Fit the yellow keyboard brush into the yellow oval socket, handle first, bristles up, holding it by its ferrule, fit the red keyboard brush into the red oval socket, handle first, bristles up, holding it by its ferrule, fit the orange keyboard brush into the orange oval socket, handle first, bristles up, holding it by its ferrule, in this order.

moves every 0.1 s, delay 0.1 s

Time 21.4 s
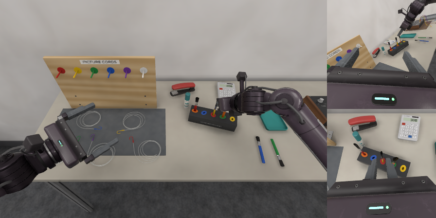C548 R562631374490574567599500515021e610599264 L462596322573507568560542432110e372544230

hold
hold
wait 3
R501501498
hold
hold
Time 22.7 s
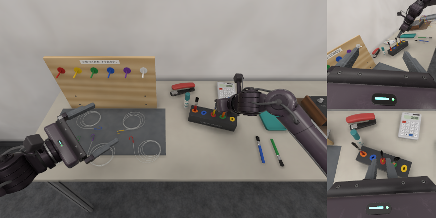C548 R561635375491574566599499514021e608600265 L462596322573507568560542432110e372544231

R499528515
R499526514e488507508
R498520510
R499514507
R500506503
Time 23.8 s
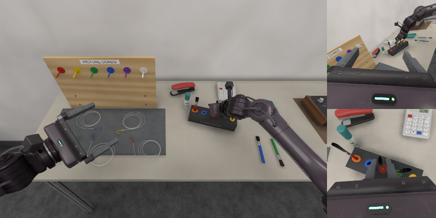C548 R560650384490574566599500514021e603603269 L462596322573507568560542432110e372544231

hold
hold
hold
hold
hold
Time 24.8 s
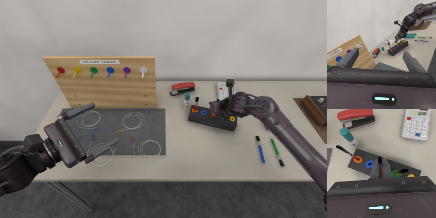C548 R560646384490574566599500514005e603602269 L462596322573507568560542432110e372544230

R501475498
R503476488500503500500
R506480478500507500500
R512488476500512500500 L501500498
R518495481500515500500e501505491
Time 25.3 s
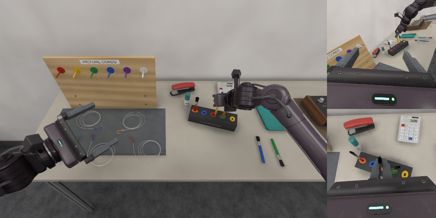C548 R561633380494574567600500509005e606600268 L462596322573507568560542432110e372544230

R522500487499516500500
R524501491499516500500
R525502495500516500500
R525503499500515500500
R525507507500513500500
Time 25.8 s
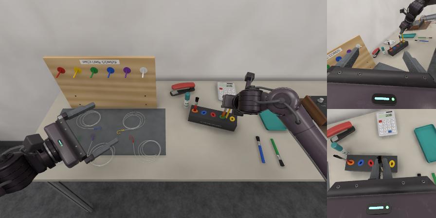C548 R575632373515575565597500477005e607602264 L462596322573507568560542432110e372544231

R522511514500511500500
R514515511500507500500
R506515504
R502509500
R501503498
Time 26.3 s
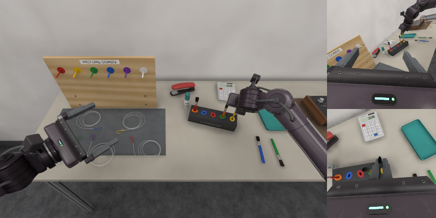C548 R583637378524575562593500463005e607601266 L462596322573507568560542432110e372544230

hold
hold
R500503499
R500506499
R500508498
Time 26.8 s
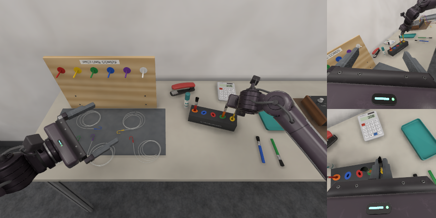C548 R583639378524575562593500464005e607601266 L462596322573507568560542432110e372544231

R500509498
R500511499
R500514499
R500516499
R500517499501500500500
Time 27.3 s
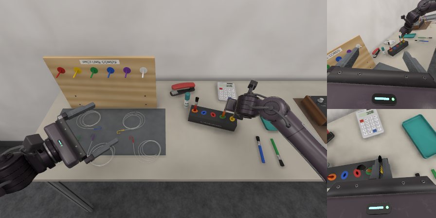C548 R583644378524575562593500464005e608600265 L462596322573507568560542432110e372544231

R501514499
R501509500
R501505500
hold
hold
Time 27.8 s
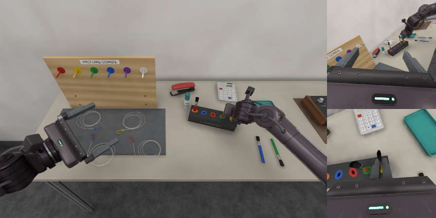C548 R583650378524574562593500464005e609600265 L462596322573507568560542432110e372544231

R500501499502500499500
R499503498503500498500
R499506497502500499500
R500507498
R500507499
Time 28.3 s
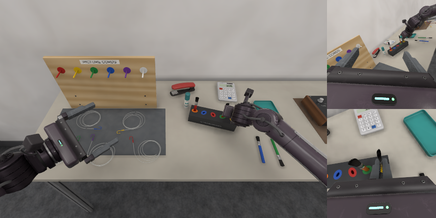C548 R583652377525572565593500464005e610599264 L462596322573507568560542432110e372544231

R500505499
R500503499
hold
hold
R500503499500500500516
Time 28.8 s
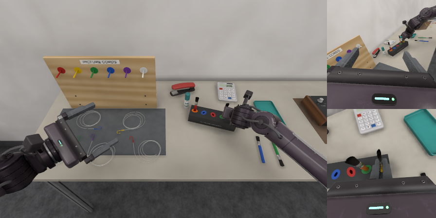C548 R583653378525572565593500463005e610599264 L462596322573507568560542432110e372544231

hold
hold
hold
hold
hold
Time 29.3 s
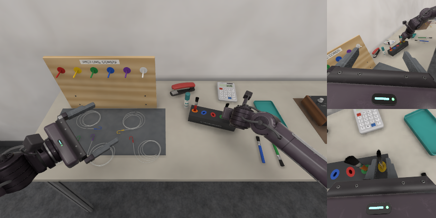C548 R583654377526572565593500463021e610599264 L462596322573507568560542432110e372544230

R500499498
R500494497
R500488497
R499482495
R497476493
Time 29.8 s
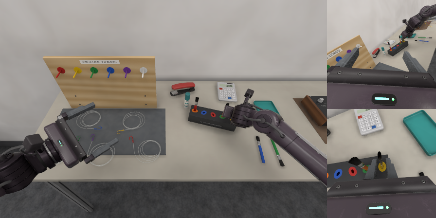C548 R582648376525572565593500464021e611599263 L462596322573507568560542432110e372544230

R497471491
R496470491500499500500e494507499
R493476497500493500500
R490484503499487500500
R488487506499484500500
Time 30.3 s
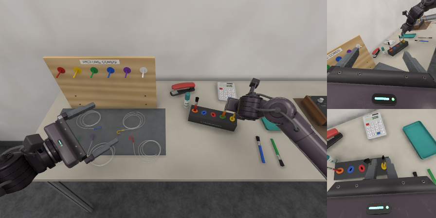C548 R579635374521572567596500471021e610600262 L462596322573507568560542432110e372544231

R486487507500483500500
R486487506500483500500
R486488505500482500500
R486490506500482500500
R487492506500483500500
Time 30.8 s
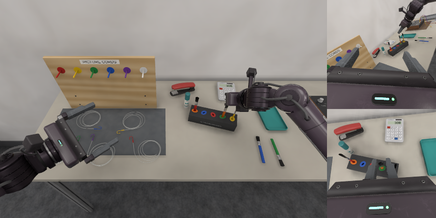C548 R571628378498572569600499504021e611597264 L462596322573507568560542432110e372544231

R486493505500482501500
R486494504500482501500
R486494504500483500500
R486496504500483500500
R486498504500482500500
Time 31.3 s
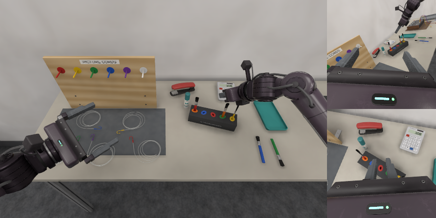C548 R563624381475572564593500537021e611594269 L462596322573507568560542432110e372544231

R486500504500482500500
R486501504500482500500
R487502503500483500500e488495519
R487503503500483500500
R487505503500482500500
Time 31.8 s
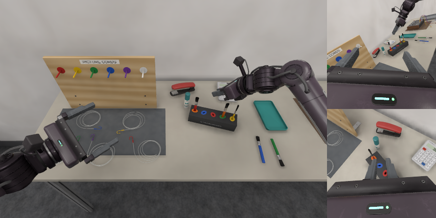C548 R556624383455573552575500566021e607591277 L462596322573507568560542432110e372544230

R487506503500482500500
R487508503499483500500
R487509502499483500500
R487510502500483500500
R488511502500483500500e476473527
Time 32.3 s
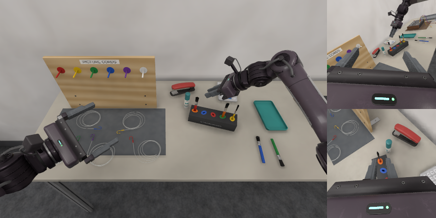C548 R548628385440573533549500587021e599585288 L462596322573507568560542432110e372544230

R489510501500485499500e474469528
R493507501500489499500e472472524
R496505500500492500500
hold
hold
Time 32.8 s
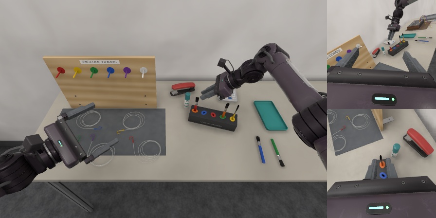C548 R544632387434573519528500596021e585572301 L462596322573507568560542432110e372544230

hold
hold
hold
hold
R499500497
R499500496
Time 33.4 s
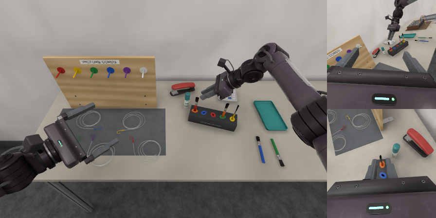C548 R544632387434573519528500596021e584571301 L462596322573507568560542432110e372544230

hold
hold
hold
R496511498
R492522499e488500504
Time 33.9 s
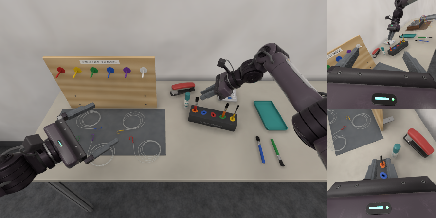C548 R544632387434573519528500596021e585572301 L462596322573507568560542432110e372544230

R488531500e480500507
R487534502e470500509
R487528502e471501507
R491518501
R496510498
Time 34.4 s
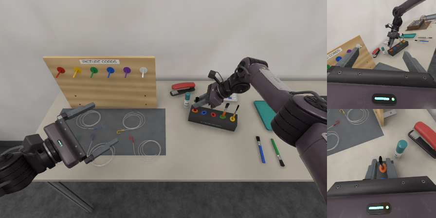C548 R538647388434573519528500596021e574573303 L462596322573507568560542432110e372544230

hold
R501500497
hold
hold
hold
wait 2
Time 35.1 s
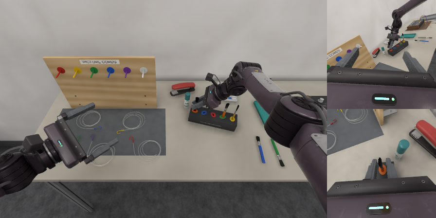C548 R536650389434573519528500596021e572574304 L462596322573507568560542432110e372544230

R501499497
hold
hold
hold
R500500497501500500479
hold
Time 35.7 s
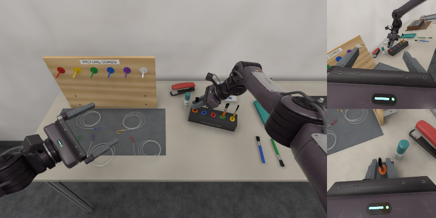C548 R536649389435573519528500596021e572574304 L462596322573507568560542432110e372544230

R501500497500500500500
hold
R500500497
hold
hold
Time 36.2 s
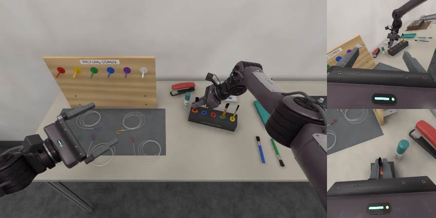C548 R537649389435573519528500596005e572574304 L462596322573507568560542432110e372544230

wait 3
R500496497
R500491497e512497498
R500484497e520495496
R501479497e521493496
R501476496e519491497
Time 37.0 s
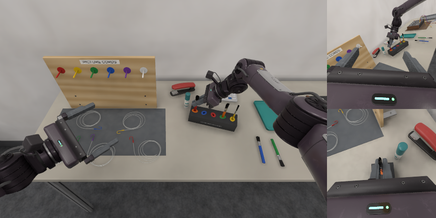C548 R536646389435574519528500596005e578573303 L462596322573507568560542432110e372544230

R501476496500501501500
R504481496499506500500
R508488497499512500500
R512494497500516501500
R514497497501518501500
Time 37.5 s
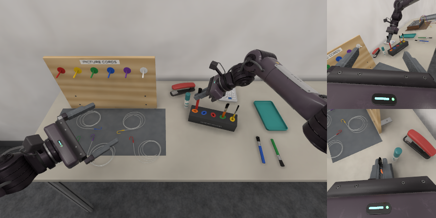C548 R538635388437574525537501593005e592573297 L462596322573507568560542432110e372544230

R514499497501519500500
R513499498501518500500
R512500498500518500500e513512483
R513501497500518500500e511512484
R513501497500518500500
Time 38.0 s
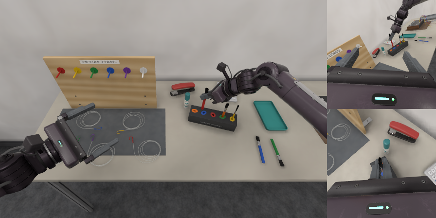C548 R545634387449573546567500574005e605581285 L462596322573507568560542432110e372544230

R514500497501518500500
R514501497501518500500
R513501497500518500500
R513501496500518500500
R513501496500518500500
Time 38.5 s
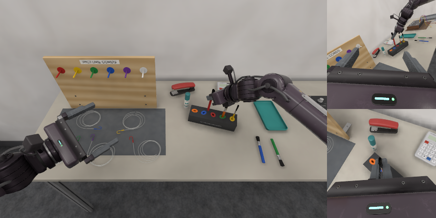C548 R553634386468573561588500547005e611584278 L462596322573507568560542432110e372544230

R513503496500517500500
R512504497500516500500
R510507497500512500500
R506509497500507500500
R503509498500504500500
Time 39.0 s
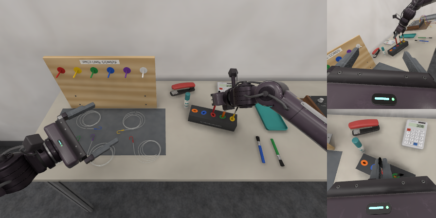C548 R560636385489573567599500517005e612587275 L462596322573507568560542432110e372544230

R501505499
hold
R500501499
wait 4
R501501500
R501501501
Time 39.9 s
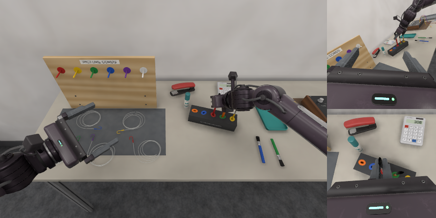C548 R560638384490573568599500515005e612587275 L462596322573507568560542432110e372544230

hold
hold
hold
R501501499
R501503499
R501506499
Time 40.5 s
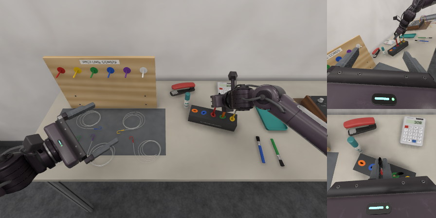C548 R560638385490573568599500515005e611587275 L462596322573507568560542432110e372544230

R500509499
R500512499
R500514499
R500516499
R500517499
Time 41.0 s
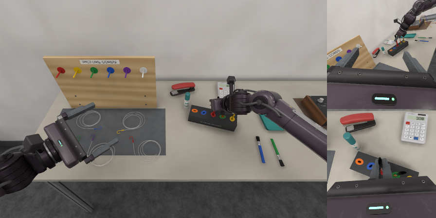C548 R560644385490573567599500515005e611589274 L462596322573507568560542432110e372544230

R500514499
R500509499
R501504499
hold
R501501499500500499500
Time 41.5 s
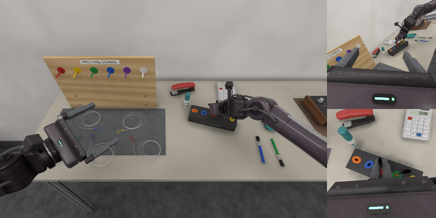C548 R560649385490573568599500515005e610590274 L462596322573507568560542432110e372544230

R500501499
hold
R501500499500500500521
hold
hold
hold
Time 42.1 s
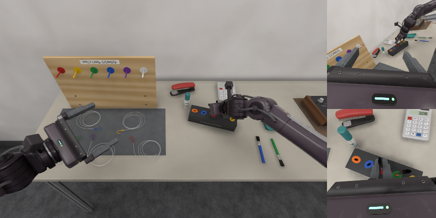C548 R560649385490573567599499515008e610590274 L462596322573507568560542432110e372544230

R500501499
hold
R500500499
R501495497
R501488496
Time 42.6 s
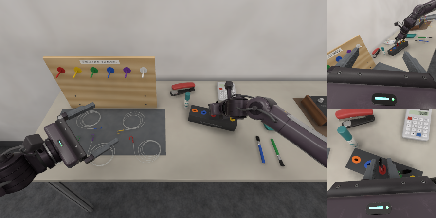C548 R560649385491573567599499515026e610590274 L462596322573507568560542432110e372544230

R501481495
R501475493
R501471491
R503469489
R510474488
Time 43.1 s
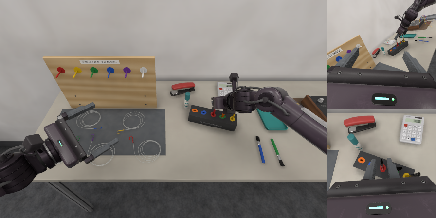C548 R561636382491573568599499515026e613587273 L462596322573507568560542432110e372544230

R517481488
R521493487499499500500
R521504487
R516508491499500501500
R510508494
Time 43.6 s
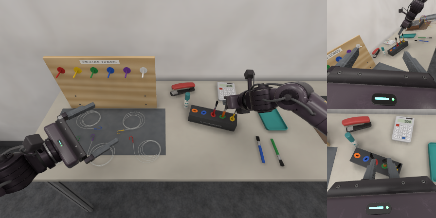C548 R571631375490574567599500515026e621581266 L462596322573507568560542432110e372544231

R505505497
hold
hold
R499511503
R499523507
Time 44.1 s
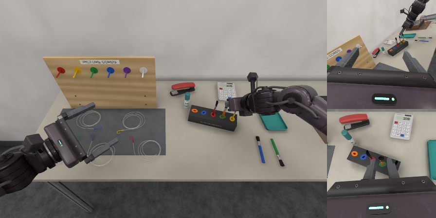C548 R572632375490574567599500515026e621581265 L462596322573507568560542432110e372544231

R498532510
R498534512
R498529511
R498520509
R499510504
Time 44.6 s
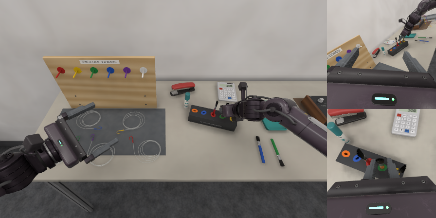C548 R571649381490574566599500515026e615588269 L462596322573507568560542432110e372544230

hold
hold
hold
R500500500500500500474
hold
hold
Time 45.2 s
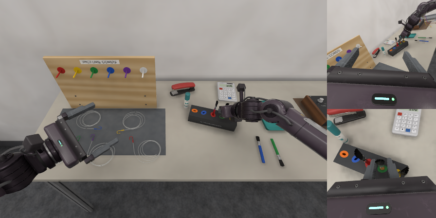C548 R571650382490574566599500515026e615588269 L462596322573507568560542432110e372544231

hold
hold
hold
hold
hold
hold
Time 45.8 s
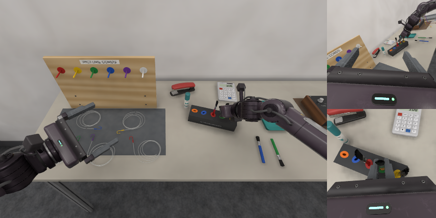C548 R571650382490574566599500515012e615588269 L462596322573507568560542432110e372544231

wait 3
R500497499
R500491499
R501485499
R500481498
R500477499
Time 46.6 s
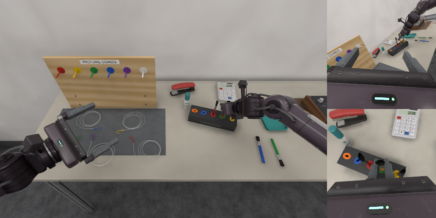C548 R571645382490574566599500515012e616587269 L462596322573507568560542432110e372544230

R499474498500501499500
R490475489500503499500
R478479483500506500500
R466487490500511500500
R457495502500516500500
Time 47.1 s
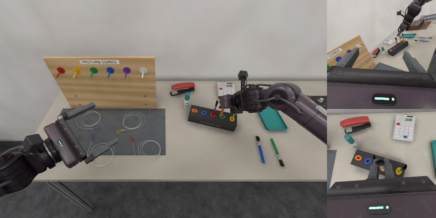C548 R564632378495574567600500508012e617584270 L462596322573507568560542432110e372544231

R454500510500518500500
R456501515500518500500
R466504523500516500500
R477508528500512500500
R489513521500507500500
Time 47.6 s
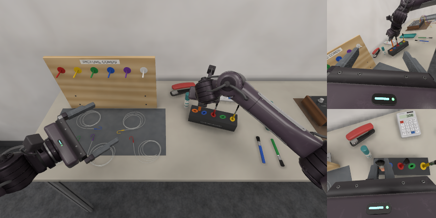C548 R542633388517574564597499475012e590591290 L462596322573507568560542432110e372544230

R498516510
R502513503
R502508500
hold
hold
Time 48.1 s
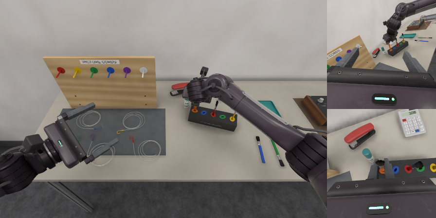C548 R540638391518574564596499473012e587591292 L462596322573507568560542432110e372544230

hold
hold
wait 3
R502501499
hold
hold
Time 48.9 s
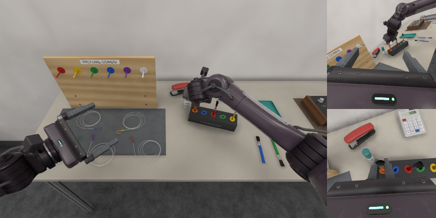C548 R541638391519574564596499473012e588591292 L462596322573507568560542432110e372544230

hold
R501502498
R502504498
R502506499
R501509499
R501512499
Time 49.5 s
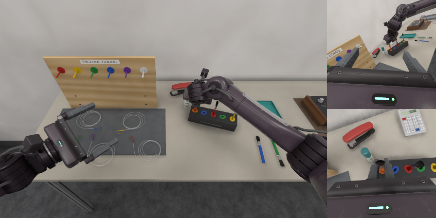C548 R541641391518574564596500473012e588591291 L462596322573507568560542432110e372544230

R501515499
R501515499
R501516499
R501513499
R501509499501501500500
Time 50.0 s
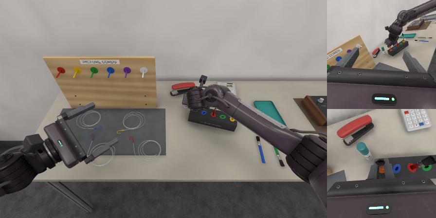C548 R541648391518574564596500473012e588591291 L462596322573507568560542432110e372544230

hold
hold
hold
R501502499500500500514
hold
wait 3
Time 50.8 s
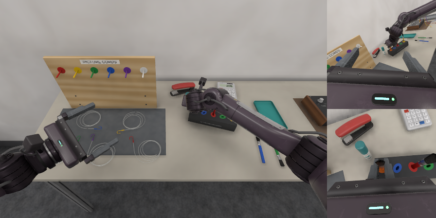C548 R541650391519574565596500472012e588592291 L462596322573507568560542432110e372544231

hold
R501496498
R500491496
R500485495
R499478494
